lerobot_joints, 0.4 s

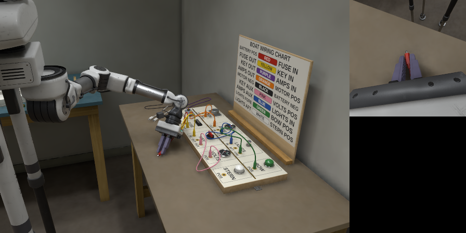R joints -68 86 109 89 -122 -94 -56, 621 131 16, -51 -41 -75, -62 78 0, 11. Torso joints 655. Base. Camera 350 -925 700, 27 86 -43, 95 -30 -1
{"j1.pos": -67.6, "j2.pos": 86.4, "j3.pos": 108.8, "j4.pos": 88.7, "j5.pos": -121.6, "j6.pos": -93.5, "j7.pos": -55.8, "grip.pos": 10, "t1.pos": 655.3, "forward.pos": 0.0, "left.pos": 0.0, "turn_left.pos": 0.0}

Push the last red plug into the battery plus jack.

{"j1.pos": -68.3, "j2.pos": 87.7, "j3.pos": 108.4, "j4.pos": 89.5, "j5.pos": -122.5, "j6.pos": -94.0, "j7.pos": -55.7, "grip.pos": 0, "t1.pos": 654.7, "forward.pos": 0.0, "left.pos": -0.1, "turn_left.pos": 0.0}
